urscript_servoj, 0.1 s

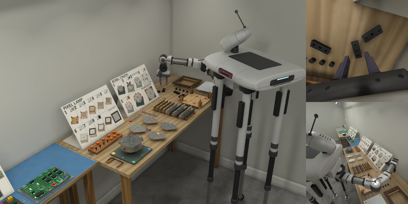R joints 19 97 -86 74 -84 97 -89, 817 194 928, -1 -1 -100, 58 82 -1, 40. Torso joints 580. Base. Camera -1501 1431 2063, 80 -39 -45, -45 -89 -2
servoj([0.3263, 1.7003, -1.4979, 1.2910, -1.4607, 1.6864, -1.5521])
rq_move(163)
set_torso([0.580])
set_base([0.000, 0.000, 0.0000])

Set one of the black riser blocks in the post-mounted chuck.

servoj([0.3290, 1.6821, -1.5106, 1.2994, -1.4737, 1.6690, -1.5496])
set_base([0.000, 0.000, 0.0001])
